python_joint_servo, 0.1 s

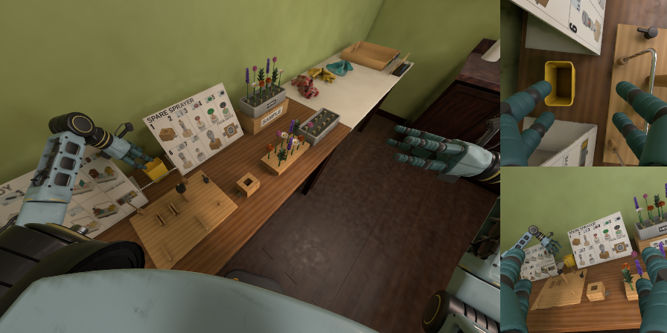R joints 17 28 22 102 -72 91 -118, 478 -248 421, 31 95 -7, 86 -31 -41, 112, tips 19 -66 131, 19 66 131, -19 66 131, -19 -66 131. L joints -8 50 31 92 64 -92 49, 417 536 193, 32 -16 -93, -42 -91 1, 63, tips 19 40 131, 19 -40 131, -19 -40 131, -19 40 131. Torso joints 865. Base. Camera 124 19 696, 58 15 -80, 25 -97 0
right.servo_j([0.289, 0.489, 0.385, 1.787, -1.248, 1.586, -2.066])
right.gripper.move(0.112)
right.move_thumb(0.019, -0.066, 0.131)
right.move_index(0.019, 0.066, 0.131)
right.move_middle(-0.019, 0.066, 0.131)
right.move_ring(-0.019, -0.066, 0.131)
left.servo_j([-0.141, 0.881, 0.542, 1.603, 1.120, -1.603, 0.857])
left.gripper.move(0.063)
left.move_thumb(0.019, 0.040, 0.131)
left.move_index(0.019, -0.040, 0.131)
left.move_middle(-0.019, -0.040, 0.131)
left.move_ring(-0.019, 0.040, 0.131)
torso.move(0.865)
base.move(0.000, 0.000, 0.000)

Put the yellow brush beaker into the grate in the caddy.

right.servo_j([0.288, 0.489, 0.387, 1.788, -1.246, 1.587, -2.066])
left.servo_j([0.109, 0.895, 0.279, 1.287, 1.076, -1.451, 0.731])
left.gripper.move(0.062)
left.move_index(0.019, -0.039, 0.131)
left.move_middle(-0.019, -0.039, 0.131)
left.move_ring(-0.019, 0.039, 0.131)
